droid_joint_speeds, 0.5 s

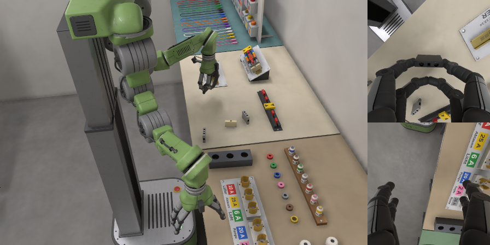R joints 69 -21 76 60 115 154 33, 219 -561 142, 0 0 -100, 98 22 0, 126, tips 18 -74 147, 18 74 147, -18 74 147, -18 -74 147. L joints 0 -42 65 90 119 149 -10, 361 196 95, 0 0 -100, 63 78 0, 44, tips 18 30 146, 18 -30 147, -18 -5 138, -18 4 139. Torso joints 757. Base. Camera 190 -1174 1057, 2 76 -65, 99 -8 -7

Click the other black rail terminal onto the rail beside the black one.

[0.01, -0.01, 0.01, 0.00, 0.00, 0.00, -0.01, 0.00, 0.000, 0.000, 0.000, 0.000, 0.000, 0.000, 0.000, 0.000, 0.000, 0.000, 0.000, 0.000, 0.38, 0.32, 0.24, -0.64, 0.15, -0.20, -1.20, 0.76, 0.000, 0.000, 0.000, 0.000, 0.000, 0.000, 0.000, 0.000, 0.000, 0.000, 0.000, 0.000, 0.000, 0.000, 0.000, 0.000]
